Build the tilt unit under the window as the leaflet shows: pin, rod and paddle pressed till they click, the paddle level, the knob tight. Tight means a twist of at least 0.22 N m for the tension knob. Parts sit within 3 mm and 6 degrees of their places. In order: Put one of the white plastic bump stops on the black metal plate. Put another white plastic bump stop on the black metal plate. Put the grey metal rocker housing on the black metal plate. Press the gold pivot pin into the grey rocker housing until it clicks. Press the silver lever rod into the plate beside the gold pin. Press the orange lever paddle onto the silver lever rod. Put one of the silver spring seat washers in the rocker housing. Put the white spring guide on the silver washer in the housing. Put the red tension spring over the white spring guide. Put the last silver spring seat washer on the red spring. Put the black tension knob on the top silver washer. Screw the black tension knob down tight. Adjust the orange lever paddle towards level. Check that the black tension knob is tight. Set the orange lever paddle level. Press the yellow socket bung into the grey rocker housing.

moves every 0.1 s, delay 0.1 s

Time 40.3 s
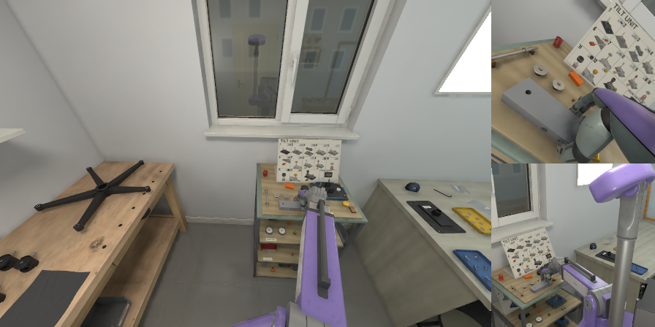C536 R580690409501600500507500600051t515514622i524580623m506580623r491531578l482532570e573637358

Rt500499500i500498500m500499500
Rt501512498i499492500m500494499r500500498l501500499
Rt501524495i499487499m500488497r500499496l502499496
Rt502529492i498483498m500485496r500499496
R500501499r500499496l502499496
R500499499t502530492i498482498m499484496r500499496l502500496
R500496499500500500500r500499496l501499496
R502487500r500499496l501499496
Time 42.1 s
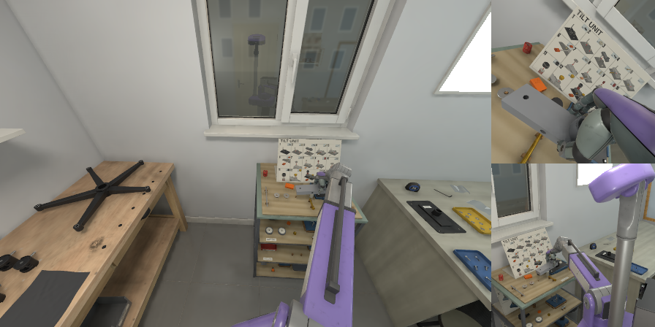C536 R606665422500600500506500600047t516514622i524576623m506576623r492529566l483530557e596616372

R551479524501499500500
R550480524
R551483524
R546489522
R540495520
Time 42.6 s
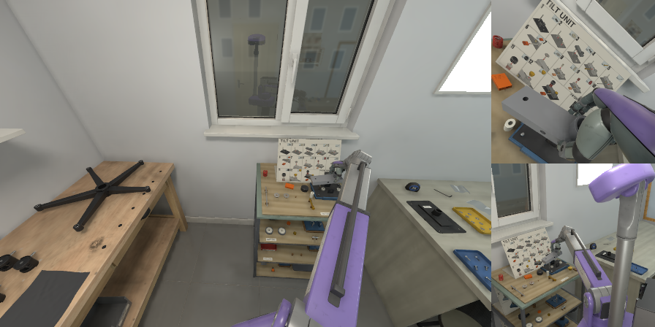C537 R631657432500600500504500600047t516514622i524576623m506576623r492529564l483531556e620609383

R528502513
R517507507
R507507503
hold
R500499499500500499500
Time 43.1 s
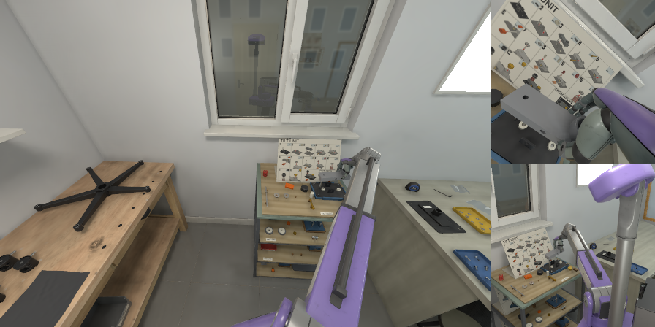C537 R644658439500600500504500600047t516514622i524576623m506577623r492529564l483531556e633610390

hold
hold
R501498499500500503500
R502499499500501505500
R503500499500501507500
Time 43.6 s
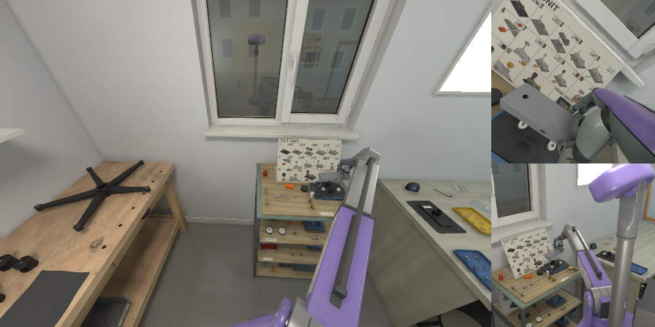C537 R645659439499600500504500600047t515514622i524576623m507577623r492529564l483531556e633611391

R503500498500501507500
R503500498500501506500
hold
hold
hold
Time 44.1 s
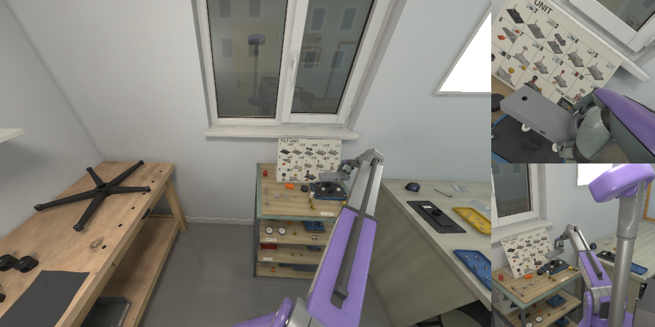C537 R645660439490599500505501600047t515514622i524576623m507577623r492529564l483531556e638612391

R501497499500500501500
R502497499500501504500
R502497499500501507500
R502499499
R502501499
R501502498
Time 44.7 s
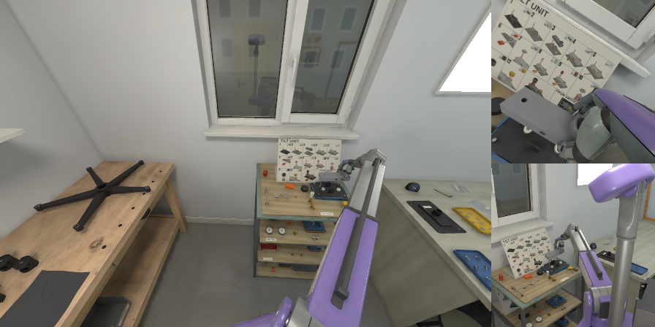C537 R645660439484599499505501600047t515514622i524576623m507577623r492529564l483531556e641612391

R500502498
R500502499
R500503499
hold
hold
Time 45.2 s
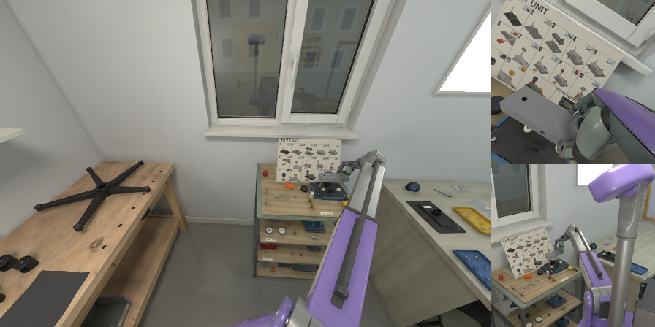C537 R646662439483599500505501600047t515514622i524576623m507577623r492529564l483531556e641614391

hold
R500504498501500501500
R499511498501499502500
R499519498
R500521499501500501500
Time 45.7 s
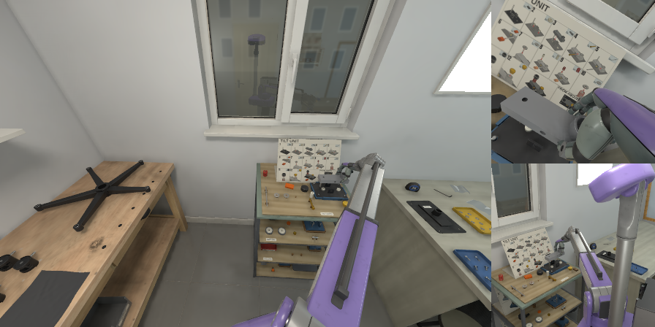C537 R645666439482598500505501600047t515514622i524576623m506577623r492529564l483531556e641617391

R500522499
R499520499
R499517499
R499515499
R499512499
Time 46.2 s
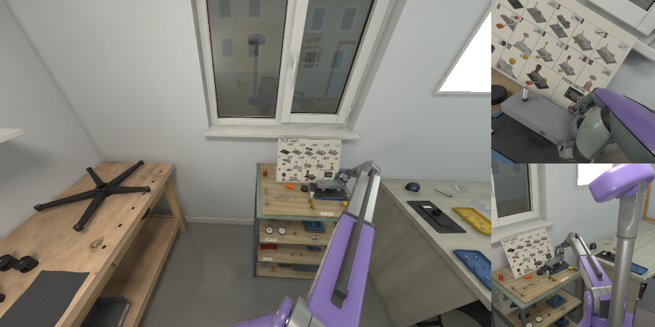C537 R645677439481598501505500600047t515514622i524576623m506577623r492529564l483531556e641627391

R499510499
R499508499
R500507499
R500504499
hold
